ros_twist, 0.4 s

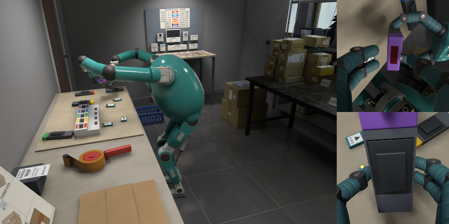R 496 -108 129, 31 65 -70, 90 -43 0, 51, tips 0 -35 145, 12 33 146, -12 34 146. L 524 -42 189, -28 -64 -71, -29 -65 70, 38, tips 0 28 145, 12 -27 146, -12 -27 146. Base. Camera 163 1762 637, -7 -92 -38, -100 9 -3

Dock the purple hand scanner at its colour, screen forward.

right_twist: {linear: {x: 0.000, y: 0.000, z: 0.000}, angular: {x: 0.00, y: 0.00, z: 0.00}}
right_gripper: {position: 0.037}
right_thumb: {thumb_x: 0.000, thumb_y: 0.000, thumb_z: 0.000}
right_index: {index_x: 0.000, index_y: 0.000, index_z: 0.000}
right_middle: {middle_x: 0.000, middle_y: 0.000, middle_z: 0.000}
left_twist: {linear: {x: -0.017, y: -0.038, z: -0.041}, angular: {x: 0.00, y: 0.00, z: 0.00}}
left_gripper: {position: 0.027}
left_thumb: {thumb_x: 0.000, thumb_y: -0.016, thumb_z: 0.000}
left_index: {index_x: 0.000, index_y: 0.015, index_z: 0.000}
left_middle: {middle_x: 0.000, middle_y: 0.015, middle_z: 0.000}
cmd_vel: {linear: {x: 0.000, y: 0.000}, angular: {z: 0.000}}
